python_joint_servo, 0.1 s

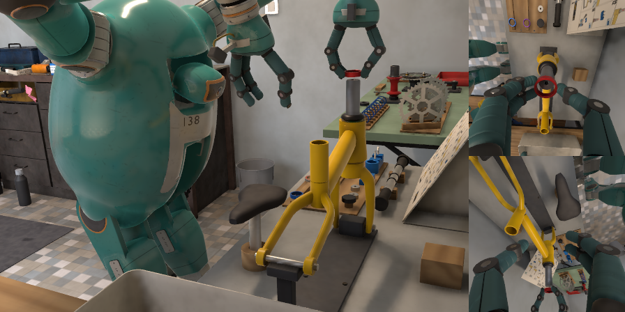R joints 105 83 -70 127 111 -70 -92, 384 -146 361, 12 33 -94, -94 34 0, 58, tips 0 -38 145, 12 37 147, -12 37 147. L joints 127 51 -96 91 -60 84 62, 472 83 375, -2 0 -100, 100 2 -2, 27, tips 0 22 145, 12 -23 146, -12 -21 146. Torso joints 464. Base. Camera 743 -920 522, -47 83 -30, 88 47 -6
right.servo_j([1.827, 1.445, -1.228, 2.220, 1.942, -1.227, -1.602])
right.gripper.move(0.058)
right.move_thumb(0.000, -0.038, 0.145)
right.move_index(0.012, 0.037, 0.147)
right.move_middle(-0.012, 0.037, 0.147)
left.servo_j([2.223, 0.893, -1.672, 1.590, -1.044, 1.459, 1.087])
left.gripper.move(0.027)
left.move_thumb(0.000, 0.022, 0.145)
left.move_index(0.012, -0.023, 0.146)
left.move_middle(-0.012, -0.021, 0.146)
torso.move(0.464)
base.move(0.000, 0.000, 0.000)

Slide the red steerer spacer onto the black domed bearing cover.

right.move_thumb(0.000, -0.037, 0.145)
left.servo_j([2.209, 0.892, -1.678, 1.601, -1.058, 1.440, 1.092])
left.gripper.move(0.012)
left.move_thumb(0.000, 0.001, 0.137)
left.move_index(0.012, -0.006, 0.141)
left.move_middle(-0.012, -0.004, 0.140)
